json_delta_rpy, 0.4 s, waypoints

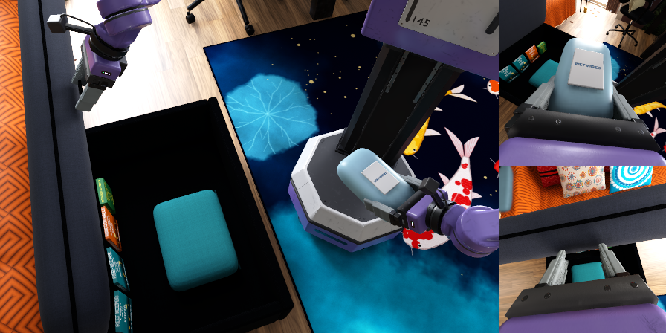R 539 -624 979, 44 -44 -78, -71 -71 0, 60. L 384 24 826, -35 -74 -58, -90 43 0, 88. Camera 846 -102 1592, -44 -20 -88, -44 90 2

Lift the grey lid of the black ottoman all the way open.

{"right": {"position": {"x": -0.2, "y": 0.8, "z": -0.1}, "grip": 1.00}, "left": {"position": {"x": -0.4, "y": 0.6, "z": 0.9}, "rotation": {"roll": -0.3, "pitch": 0.0, "yaw": 0.0}, "grip": 0.83}}
